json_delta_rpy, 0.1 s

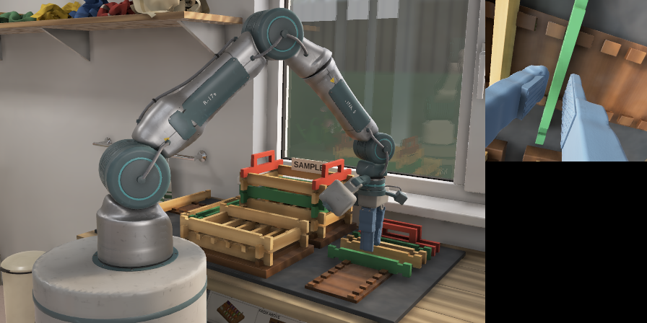R 599 -103 78, -1 0 -100, -94 -33 1, 20. Base. Camera -356 -987 526, 54 82 -18, 84 -55 1

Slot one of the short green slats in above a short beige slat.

{"arm": {"position": {"x": 0.0, "y": 0.3, "z": -6.2}}}
